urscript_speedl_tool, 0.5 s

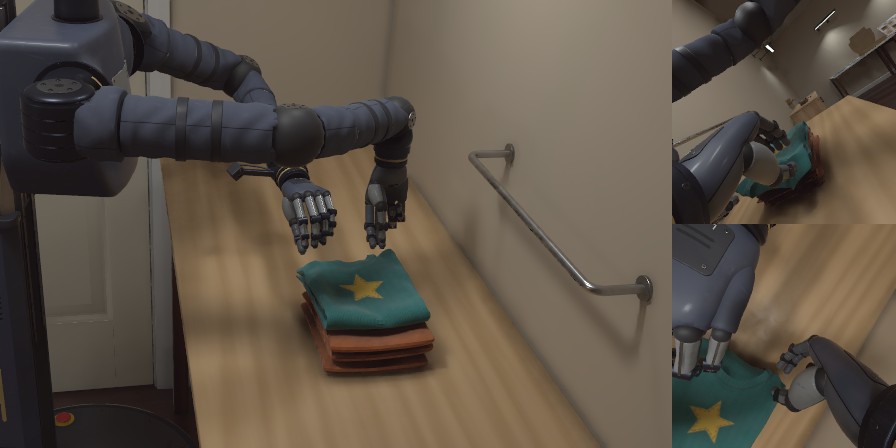R 134 754 1418, 8 74 -67, -9 67 74, 26, tips 15 26 124, 24 67 125, 7 67 125, -10 40 66, -21 39 59. L 0 753 1377, 21 74 -64, -24 67 70, 26, tips 15 -26 124, 21 -67 125, 4 -68 125, -12 -68 122, -27 -70 109. Camera 864, 3 46 89, 100 -7 0

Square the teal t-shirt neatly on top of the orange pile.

speedl(in_tool([-0.002, -0.040, -0.018, -0.23, 0.01, 0.03]), a=5) # right
rq_move(186) # right
set_thumb([0.000, 0.000, 0.000]) # right
set_index([0.000, 0.000, 0.000]) # right
set_middle([0.000, 0.000, 0.000]) # right
set_ring([0.000, 0.000, 0.000]) # right
set_little([0.000, 0.000, 0.000]) # right
speedl(in_tool([-0.003, -0.039, -0.018, -0.23, -0.01, -0.03]), a=5) # left
rq_move(185) # left
set_thumb([0.000, 0.000, 0.000]) # left
set_index([0.000, 0.000, 0.000]) # left
set_middle([0.000, 0.000, 0.000]) # left
set_ring([0.000, 0.000, 0.000]) # left
set_little([0.000, 0.000, 0.000]) # left
